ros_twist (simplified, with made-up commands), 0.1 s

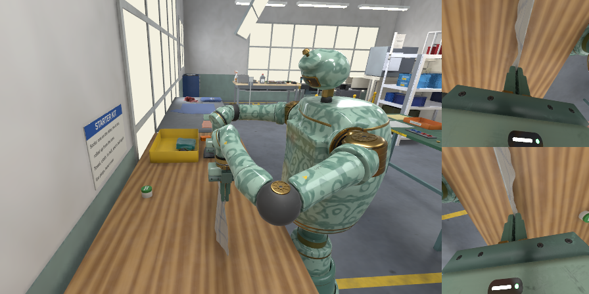R 407 -122 1073, 0 1 -100, 100 -1 0, 3. L 405 113 1070, -1 0 -100, -100 1 1, 3. Base. Camera 486 799 1518, -9 -93 -36, -100 8 2

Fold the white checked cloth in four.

right_twist: {linear: {x: 0.000, y: 0.000, z: 0.000}, angular: {x: 0.00, y: 0.00, z: 0.00}}
right_gripper: {position: 0.005}
left_twist: {linear: {x: 0.000, y: 0.000, z: 0.000}, angular: {x: 0.00, y: 0.00, z: 0.00}}
left_gripper: {position: 0.006}
cmd_vel: {linear: {x: 0.000, y: 0.000}, angular: {z: 0.00}}
